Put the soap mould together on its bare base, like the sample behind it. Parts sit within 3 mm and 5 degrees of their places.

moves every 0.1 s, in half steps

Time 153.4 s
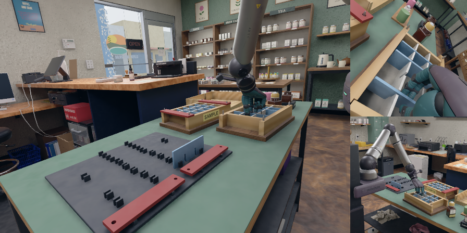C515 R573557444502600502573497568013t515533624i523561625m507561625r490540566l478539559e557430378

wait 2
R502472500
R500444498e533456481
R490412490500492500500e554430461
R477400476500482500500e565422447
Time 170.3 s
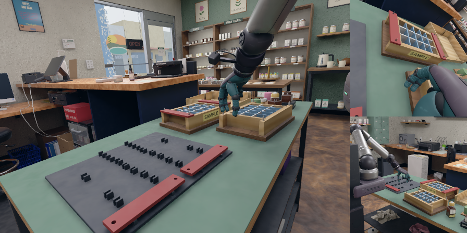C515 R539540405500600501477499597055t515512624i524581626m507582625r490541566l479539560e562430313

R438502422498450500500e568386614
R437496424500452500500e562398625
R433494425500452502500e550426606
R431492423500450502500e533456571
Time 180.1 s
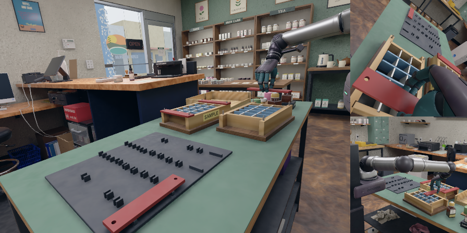C515 R605536474499600500421499439035t514520624i524569626m507570625r490541557l481537557e672470419

R554552560500472498500
R531558534
R515542514
R505522503
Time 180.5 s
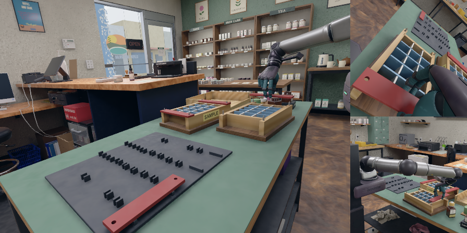C515 R611544480499600499427499432035t514520624i524569626m507570625r490541557l481537557e666476424

R502506500
hold
hold
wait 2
R499498496
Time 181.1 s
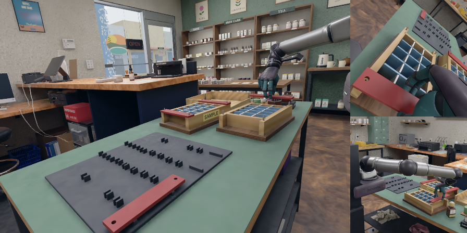C515 R611544480500600500427500432035t514520624i524569626m507570625r490541557l481537557e666476424

R497496493
hold
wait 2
R498498498
R498504498500504500500
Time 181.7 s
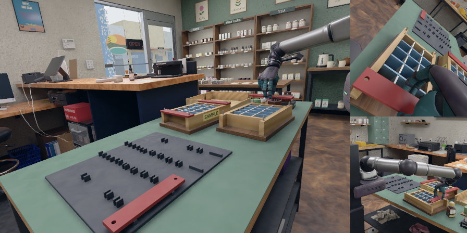C515 R610544480500600500427500432035t514520624i524569626m507570625r490541557l481537557e666476424

R498508498498506500500
R498516498498506500500
R498520498
R498522498
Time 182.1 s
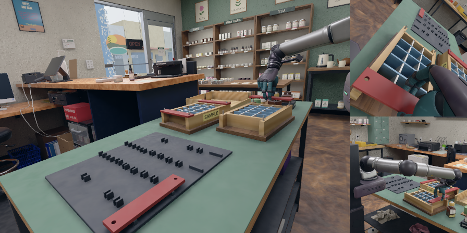C515 R610546480500600499425499434035t514520624i524569626m507570625r490541557l481537557e666477424

R500522498
R500522498
R500520498
R499514496
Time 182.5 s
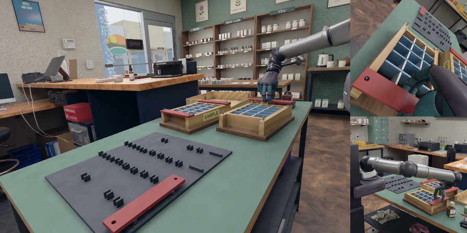C515 R610550480500600499425499434035t514520624i524569626m507570625r490541557l481537557e666479425

hold
hold
R500500498
hold
hold
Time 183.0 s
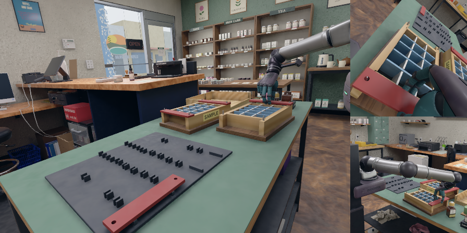C515 R610551480500600499425499434035t514520624i524569626m507570625r490541557l481537557e666480425

hold
Rt501511499i499494499m500495499l500499501
Rt500501500i500500501m500499500l500500501
Rt500498500i500502500m500502500l500501500
Rt500497500i500505500m500504500l500501499
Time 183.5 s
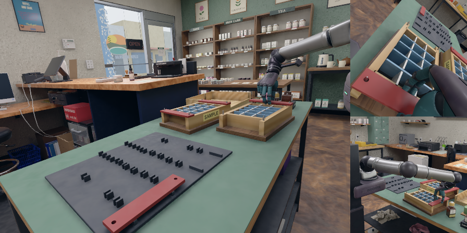C515 R610551480500600499425499434038t514518625i524570626m507571625r490541557l480537558e666480425

Rt500492499i500513499m500510500r500500502l500501500
Ri500514499r500499504l500501501
Rt501496500i499512499m500507500r500499503l500501502
Rt501500500i499502500r500499506l500501501
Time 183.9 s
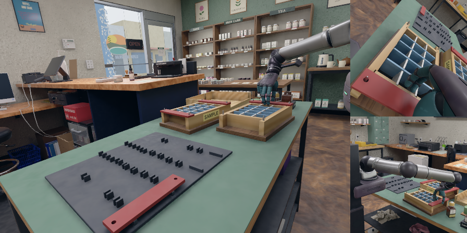C515 R610551480500600499425499434057t514511624i524584625m507581625r490540560l479538558e666480425

Ri500498500
Rt500501500r500501503l500501501
Ri500498500r500500502
hold
hold
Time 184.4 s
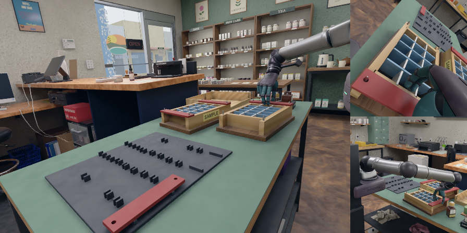C515 R610551480500600499425499434055t515512624i524581625m507582625r491540566l479539560e666480425

R500470498e505494495
R497440495
R484408480500506500500
R468398460500512500500
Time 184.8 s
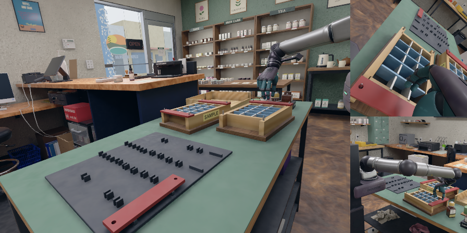C515 R609542479500600499424499435055t515512624i524581625m507582625r491540566l479539560e667477424

R442418431500520500500
R421450408500526500500e540452462
R406478392500530500500e540462460
R401492385500532500500e533466464
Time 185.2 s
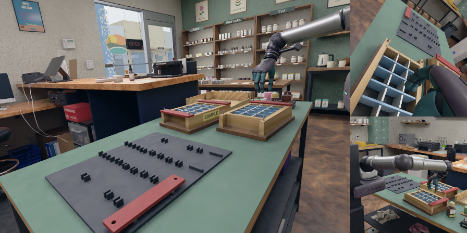C515 R597534466501600499416500446055t515512624i524581625m507582625r491540566l479539560e672468418

R400496383500532500500e524460468
R398498382500534502500e514458474
R398500382500534502500e502454482
R398500382500534502500
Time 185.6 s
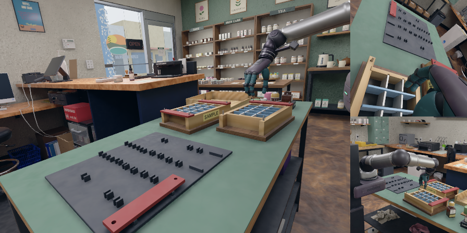C515 R580534448501600499408500462055t515512624i524581625m507582625r491540566l479539560e675461414

R398500382500532502500
R396500382502532502500
R396500382502534502500
R398500382502534502500
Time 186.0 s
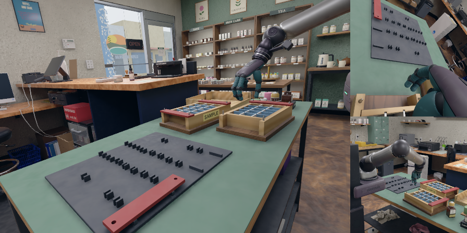C515 R564534430500600500402500479055t515512624i524581625m507582625r491540566l479539560e668449414

R398498382500534502500
R400500383500532502500
R404500390500530500500
R411500397500530500500
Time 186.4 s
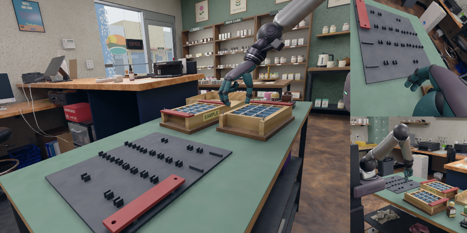C515 R548535412501600499400501496055t515512624i524581625m507582625r491540566l479539560e645427412

R421498408500528502500
R430496418502524502500
R436496428502520502500
R441496433502520502500
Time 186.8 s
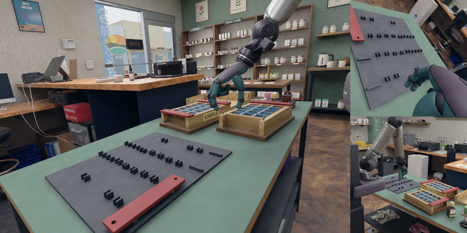C515 R536535399501600499400501510055t515512624i524581625m507582625r491540566l479539560e616411398

R441496433502520502500e376458388
R441496433502518502500e389468384
R441494433502518500500e401478385
R441496433500518500500e415486388
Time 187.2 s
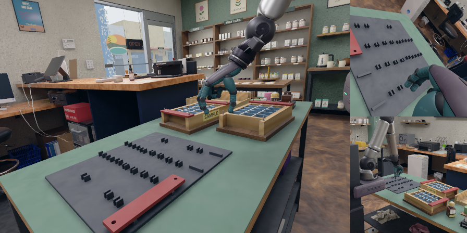C515 R527535389500600500402500521055t515512624i524581625m507582625r491540566l479539560e598406381

R441496433500518500500e423492388
R442498431500518500500e431498388
R442496429502520500500e438502383
R442498429502520500500e444508378
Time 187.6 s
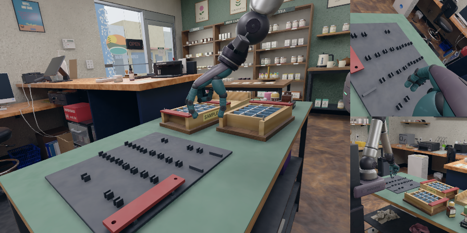C515 R517534379500600500405500531055t515512624i524581625m507582625r491540566l479539560e586405364

R441498427502520500500e450514370
R439500427500520500500e456522359
R435498424500520500500
R432498421500522500500
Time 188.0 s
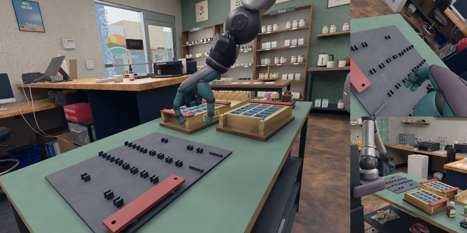C515 R507535367501600499409501542055t515512624i524581625m507582625r491540566l479539560e578408344

R429496416502524502500
R419496406502526502500
R409496395502528502500
R403496387502530502500
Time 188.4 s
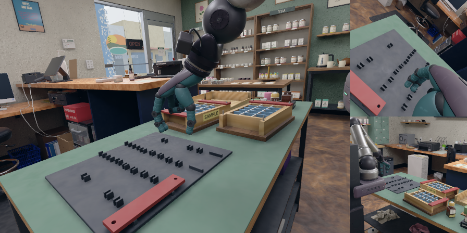C515 R494535353501600499416501555055t515512624i524581625m507582625r491540566l479539560e574420313

R405502388502530502500
R420528402502526502500
R439560425502520500500
R463590455
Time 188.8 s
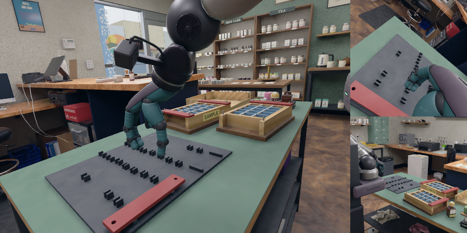C515 R481540338500600500425500566055t515512624i524581625m507582625r491540566l479539560e573442290

R482606479500506500500
R495604495
R502592500e472564489
R502562500e483544492
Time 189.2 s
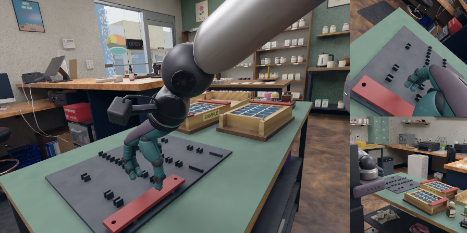C515 R479556336501600500426500567055t515512624i524581625m507582625r491540566l479539560e568454287

hold
hold
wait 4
R503498503
hold
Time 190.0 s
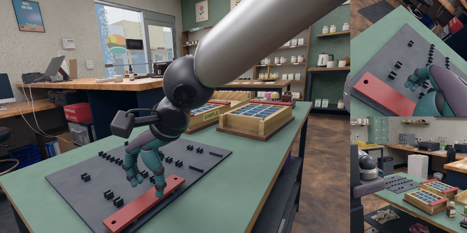C515 R479559336500600500426500567055t515512624i524581625m507582625r491540566l479539560e567457287

hold
R503498503
hold
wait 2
R502514500
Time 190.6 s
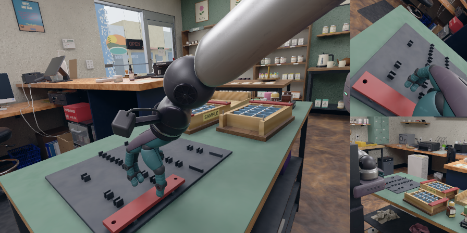C515 R479559337500600500426500567055t515512624i524581625m507582625r491540566l479539560e567457287

R502530502
R502542502
R502542500
R502530500
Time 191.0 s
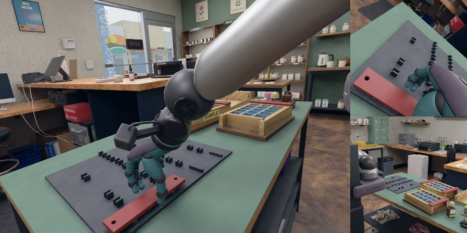C515 R479564337500600500426500567055t515512624i524581625m507582625r491540566l479539560e565460287

hold
hold
hold
hold
Rt500505500i500495500m499495500
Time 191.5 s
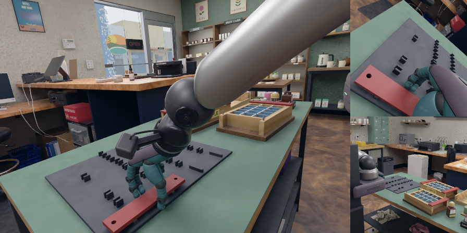C515 R479566337500600500426500567055t515512624i524581625m507582625r491540566l479539560e564462287

hold
Rt500505500i500495500m500495500
Rt500504500i500496500m500495500
Rt500504500i500496500m500496500
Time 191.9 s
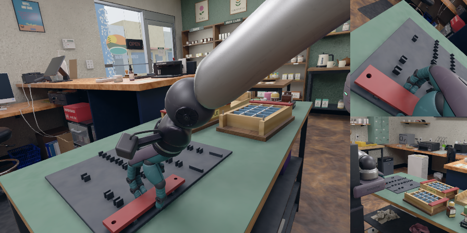C515 R479566337500600500426500567043t515517624i524575625m506576625r491540566l479539560e564462287

Ri500496500m500496500
Rt500504500i500496500m500496500
Rt500499500i500496500m500496500
Rt500502500i500500501m500499500
Rt501511499i500497500m500497499r499501498l500500498
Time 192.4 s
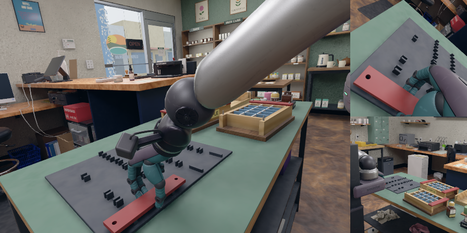C515 R479566337500600500426500567038t515518624i524571625m506571625r491540566l479539560e564462287

Rt502520496i499494499m500494498r500500497
Rt501520495i499491497m500492497r500500497l501500497
Rt501521495i499488497m500489497r500500497
Rt501520495r500500497l501501497
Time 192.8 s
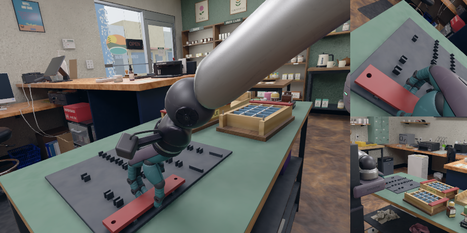C515 R479566337500600500426500567035t515522624i524572625m507572625r490540562l479539557e564462287

Rr500500497
Rm499489497r500500497l500500498
Rr500501497l500500498
hold
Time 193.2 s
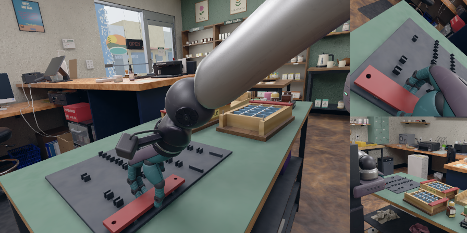C515 R479566337500600500426500567035t515522624i524571625m506571625r490540559l479540554e564462287

Rl500501498
Rl501499502
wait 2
Rl501499502
hold
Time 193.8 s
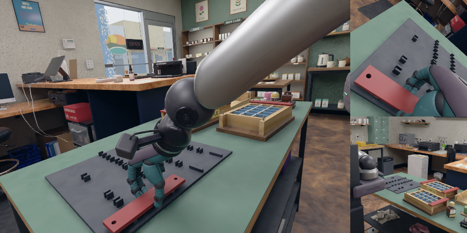C515 R479566337500600500426500567035t515522624i524571625m506571625r491541558l480538556e564462287

hold
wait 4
R502478500
R502456500
R502422500
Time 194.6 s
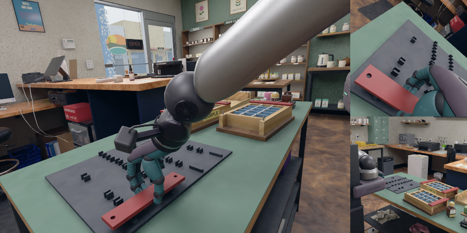C515 R479563337500600500426500567035t515522624i524571625m506571625r491541558l480538556e565460287

R503396503
R513380513500496500500
R526378529500488500500
R550406559500476500500
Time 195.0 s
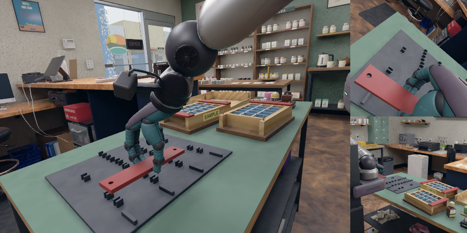C515 R481545339500600500424500564035t515522624i524571625m506571625r491541558l480538556e570448289

R571442584500464500500
R579474594500460500500
R578490590500460500500
R572494582500462500500
